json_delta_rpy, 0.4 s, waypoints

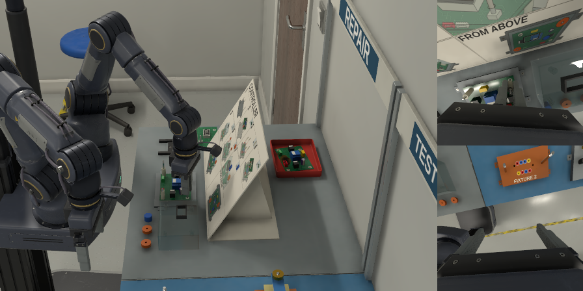R 251 -497 1065, 0 0 -100, 0 -100 0, 110. L 401 -63 896, 0 -1 -100, -23 -97 0, 10. Base. Camera 596 -1493 2002, -6 83 -55, 100 7 0

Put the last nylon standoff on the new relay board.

{"right": {"position": {"x": -0.1, "y": 0.0, "z": 0.0}, "rotation": {"roll": 0.0, "pitch": -0.1, "yaw": 0.0}}, "left": {"position": {"x": 0.5, "y": -0.3, "z": -14.1}, "rotation": {"roll": -0.1, "pitch": 0.0, "yaw": 0.0}, "grip": 0.00}, "base": {"forward": 0.2, "left": -0.1, "turn_left": 0.0}}
